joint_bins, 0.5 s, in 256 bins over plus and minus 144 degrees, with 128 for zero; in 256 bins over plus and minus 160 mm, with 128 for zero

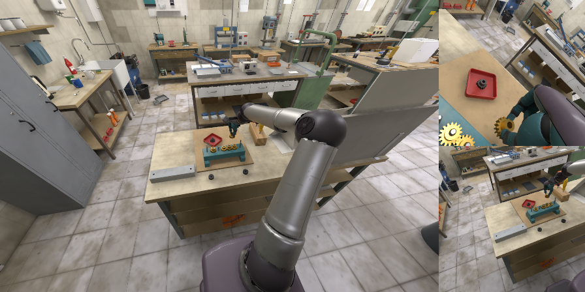R joints 38 40 41 81 -22 31 -8, 674 -66 162, 0 0 -100, 98 19 0, 6, tips 15 31 124, 16 60 125, 7 44 63, -10 41 57, -21 40 52. Torso joints 678. Base. Camera 24 137 708, 71 -14 -69, -19 -98 0

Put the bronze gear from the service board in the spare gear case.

121 120 123 136 125 126 143 0 128 128 128 128 128 128 128 128 128 128 128 128 128 128 128 129 128 128 128
